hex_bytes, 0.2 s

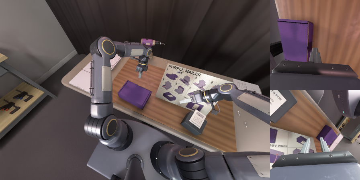R 316 567 261, -60 79 14, -78 -54 -30, 34. L 41 619 516, -12 97 -21, 48 25 84, 0. Base. Camera 760, 0 85 53, 100 0 0

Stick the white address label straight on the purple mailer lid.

96E67464A6CB70BA08B15800800800800800800FAE800800800
